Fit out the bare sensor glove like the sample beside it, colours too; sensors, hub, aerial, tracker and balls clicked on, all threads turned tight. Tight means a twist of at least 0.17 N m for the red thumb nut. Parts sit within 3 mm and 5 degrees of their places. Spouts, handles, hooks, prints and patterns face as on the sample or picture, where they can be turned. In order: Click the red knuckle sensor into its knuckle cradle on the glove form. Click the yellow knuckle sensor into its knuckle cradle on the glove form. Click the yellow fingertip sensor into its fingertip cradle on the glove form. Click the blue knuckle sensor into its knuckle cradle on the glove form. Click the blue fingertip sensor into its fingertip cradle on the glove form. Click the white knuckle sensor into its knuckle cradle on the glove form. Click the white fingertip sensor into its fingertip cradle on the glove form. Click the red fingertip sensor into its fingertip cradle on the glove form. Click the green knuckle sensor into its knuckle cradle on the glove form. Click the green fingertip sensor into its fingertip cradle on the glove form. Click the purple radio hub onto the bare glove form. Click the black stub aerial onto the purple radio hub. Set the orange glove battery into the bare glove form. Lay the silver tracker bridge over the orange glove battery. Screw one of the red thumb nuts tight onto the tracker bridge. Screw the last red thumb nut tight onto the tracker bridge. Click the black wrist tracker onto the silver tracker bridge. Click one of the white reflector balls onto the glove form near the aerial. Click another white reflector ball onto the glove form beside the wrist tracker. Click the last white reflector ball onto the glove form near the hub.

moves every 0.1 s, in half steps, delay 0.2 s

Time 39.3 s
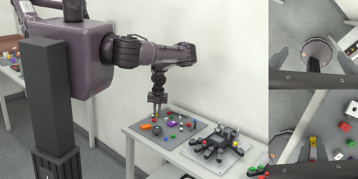C524 R536684569500600500599500483013e555577508 L429611606500600500599500487110e362526577

R508442488500496500500e514462490
R514438478500492500500e520460477
R530438465500492500500e527468462
R541446451500492500500e531468444
R554456435500490500500e533474433
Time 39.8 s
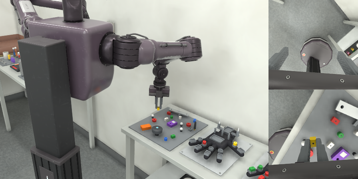C524 R539670565500600500599500488013e561568501 L429611606500600500599500487110e362526577

R564466427500488500500e532476425
R567480422499488502500e525482421
R567488422500488500500
R566494419498490499500
R567496422500490500500
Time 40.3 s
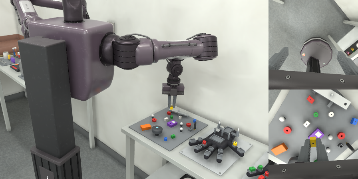C524 R556662545500600500600500498013e569562479 L429611606500600500599500487110e362526577

R568498420500488500500
R568500420498488499500
R568498420498490499500
R567498422500490500500
R565498421500488500500
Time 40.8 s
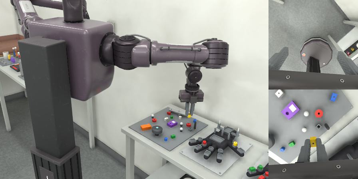C524 R576662524500600500600500509013e570563456 L429611606500600500599500487110e362526577

R565498421501488498500
R567498422501490498500
R567498422498490499500
R567500422498488499500
R567500422500488500500
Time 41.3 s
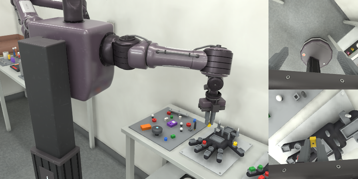C524 R595662502500600500598500519013e566564440 L429611606500600500599500487110e362526577

R565502421500488500500
R561504423499490497500
R556506431499490497500
R550510442500490500500
R538516456500492500500
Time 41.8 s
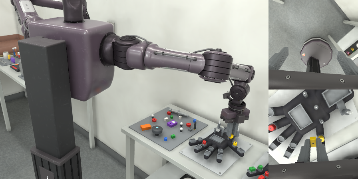C524 R613663481500600500595500530013e563565434 L429611606500600500599500487110e362526577

R526522467
R511522483499498497500
R500520496
R496512500
R496502500500500500500
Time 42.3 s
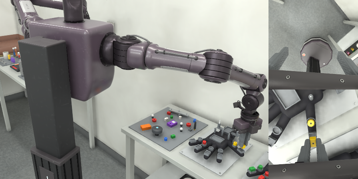C524 R620669474500600500594500534013e564566436 L430611606500600500599500487110e362526577

hold
hold
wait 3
R496496502
hold
hold
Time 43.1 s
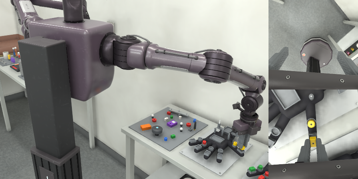C524 R620670474500600500594500534013e564566437 L429611606500600500599500487110e362526577

hold
R497504498
R497510498
R498512499
R498514499
R497520498
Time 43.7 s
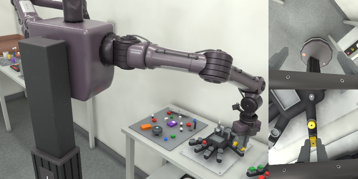C524 R619672474500600500594500534013e565566438 L429611606500600500599500487110e362526577

R497526498
R497518498
R497508498
R497506498
hold
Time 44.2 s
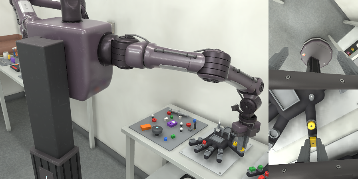C524 R619672474501600500594499534013e565566438 L429611606500600500599500487110e363526577

hold
hold
R497520498
R498532499
R498534499
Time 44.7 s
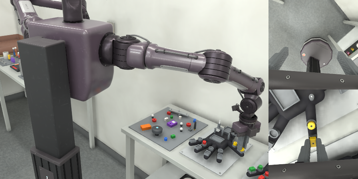C524 R619672474501600500594499533013e565566438 L429611606500600500599500487110e362526577

hold
R498520499
R497506498
R497504498
hold
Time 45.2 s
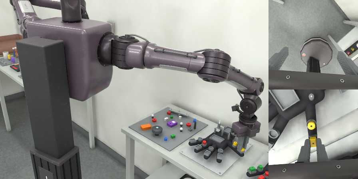C524 R619672474500600500594500533013e565566438 L429611606500600500599500487110e363526577

hold
hold
R497498501
R497496501
R497494501
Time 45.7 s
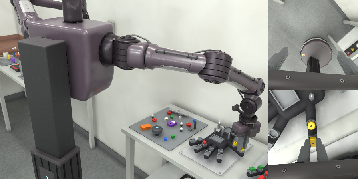C524 R619672474500600500594500533013e565566438 L429611606500600500599500487110e362526577

hold
hold
R497494501500500500510
R496494500500500500508
hold
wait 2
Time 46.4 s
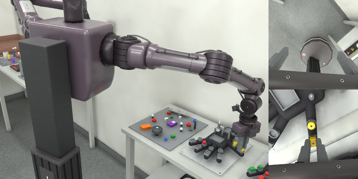C524 R619672474500600500594500533013e565566437 L430611606500600500599500487110e362526577

hold
hold
hold
hold
R498498499
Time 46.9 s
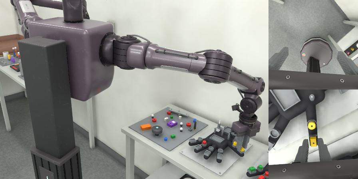C524 R619672474500600500594500533021e565566437 L429611606500600500599500487110e362526577

R497498498
hold
hold
hold
R494480501
R485464505500502500500
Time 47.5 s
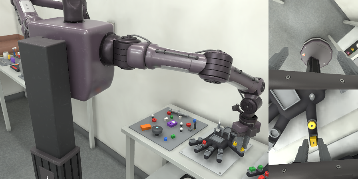C524 R619672474500600500594500533021e565566437 L429611606500600500599500487110e362526577

R465464513500506500500
R444474524500508500500
R430482531500510500500
R420488536500512500506
R411492538500514500500
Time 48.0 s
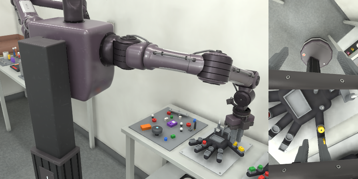C524 R608665479500600500596500528021e561565430 L429611606500600500599500487110e362526577

R406496539500514500500
R404498543502514501500
R404498543502514501500
R402498541500514500500
R404498543500514500500
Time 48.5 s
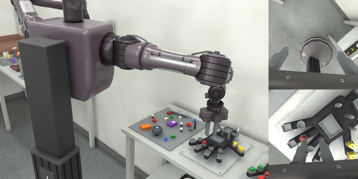C524 R583664490500600500599500515027e559564426 L429611606500600500599500487110e362526577

R404502543501514503500
R404506543501516503500
R405512541500516500500
R409518539500514500500e528504563
R421526535502512501500e527500569
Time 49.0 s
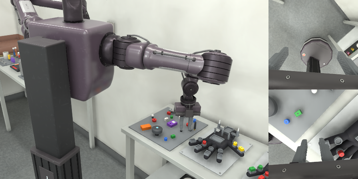C524 R557665502500600500600500501027e564566435 L429611606500600500599500487110e362526577

R437534528502512501500e519508567
R458540518500510500500
R476542508500506500500
R489536502
R497524498502502501500
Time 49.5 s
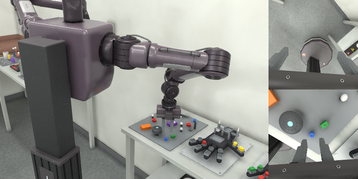C524 R542675509501600500600499491027e569568451 L429611606500600500599500487110e362526577

R499512497
R501502498500500500500
hold
hold
hold
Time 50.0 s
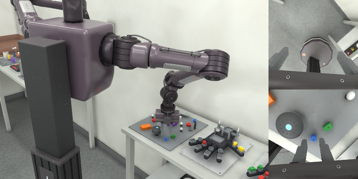C524 R541679509500600500600500490027e569569452 L429611606500600500599500487110e362526577

hold
hold
R501500498
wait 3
R497512498
R497524498
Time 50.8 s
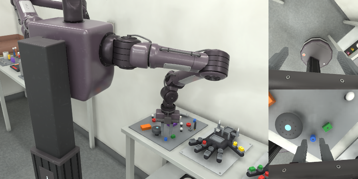C524 R542679509500600500600500490027e569569452 L429611606500600500599500487110e362526577

R498524499
R500518500
hold
R499502497
R499500497500500500474
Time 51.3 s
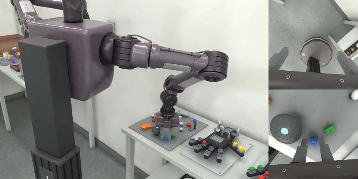C524 R541684509500600500600500490027e569571454 L429611606500600500599500487110e362526577

hold
hold
hold
hold
R498498499
hold
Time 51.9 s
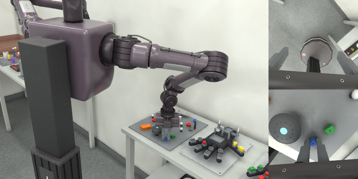C524 R541685509500600500600500490014e569571454 L429611606500600500599500487110e362526577

hold
R498480499
R501458498500502500500
R507444493500504500500
R516438486500506500500
R530440476500508500500
R548444467500508500500
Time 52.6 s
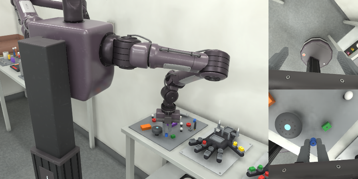C524 R543675508500600500599500488014e568568447 L429611606500600500599500487110e362526577

R563456457500508500500
R573468449500508500500
R579480444500510500500
R583488444500510500500
R583494444498510499500
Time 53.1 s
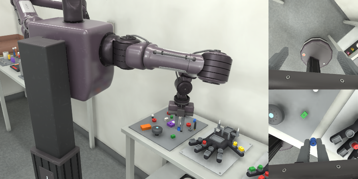C524 R559663497499600500598501481014e560565427 L429611606500600500599500487110e362526577

R582498443499510497500e480504473
R582502443501508498500e482506479
R579504444500508500500e489504491
R572506451498508499500
R560512458499508497500
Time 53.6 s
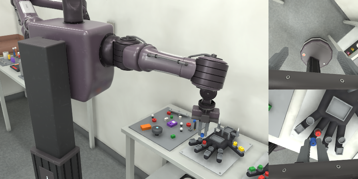C524 R583662482500600500596501472014e554565419 L429611606500600500599500487110e362526577

R544518469501506498500
R530522479500504500500
R515524488
R502522497
R497512498
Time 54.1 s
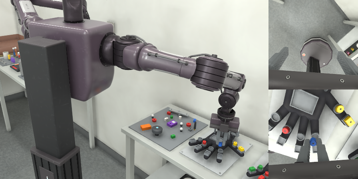C524 R596667473499600500594501466014e556565421 L429611606500600500599500487110e362526577

hold
hold
hold
hold
hold
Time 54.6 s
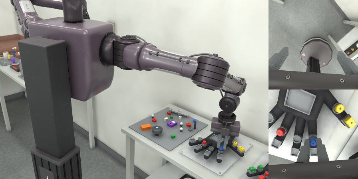C524 R596670472500600500594500466014e556565421 L429611606500600500599500487110e362526577

R497496501
R496496502
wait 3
R498504499
R498510499
R497514498
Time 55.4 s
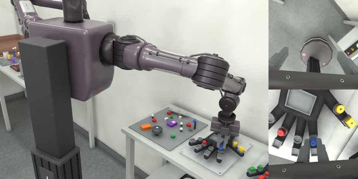C524 R596670473500600500594500466014e556565422 L429611606500600500599500487110e362526577

R497514498
R498520499
R498530499
R498534499
R497532498
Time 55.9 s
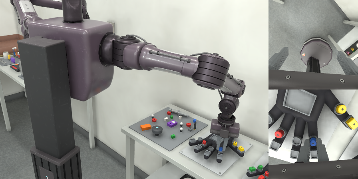C524 R596672473500600500594500466014e557565423 L429611606500600500599500487110e363526577

R497514498
R498498496
R497494498
hold
hold
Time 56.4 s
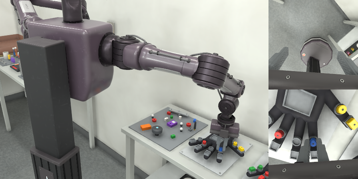C524 R596673473499600500594501466014e557565423 L430611606500600500599500487110e363526577

hold
hold
hold
hold
hold
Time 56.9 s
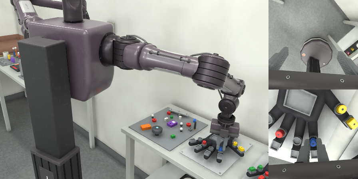C524 R596672473500600500594500466014e557565422 L429611606500600500599500487110e362526577

R497498498
hold
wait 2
R497496498
R497498498
R498500499500500500510
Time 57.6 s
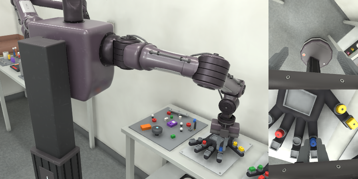C524 R596672473500600500594500466014e557565422 L429611606500600500599500487110e362526577

R498502499500500500506
hold
hold
hold
hold
